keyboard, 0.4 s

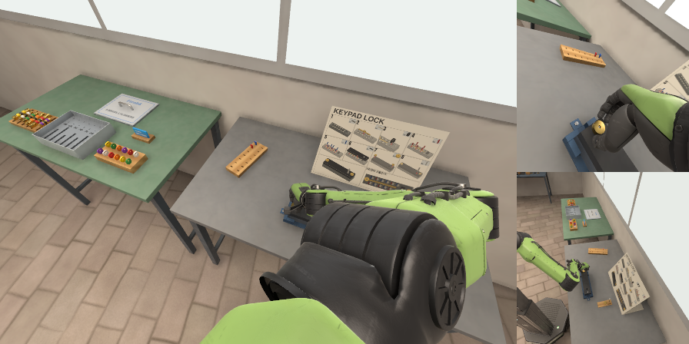R 137 707 408, 0 100 2, -9 -2 100, 32, tips 15 23 124, 23 70 125, 6 70 125, -10 40 66. Base. Head -46 52. Camera 786, 0 78 62, 100 0 0

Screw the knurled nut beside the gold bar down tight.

> a2 f2 s1 i1 q37 l2 x14 thumb 0 8 1 index 0 -8 0 middle 0 -7 0
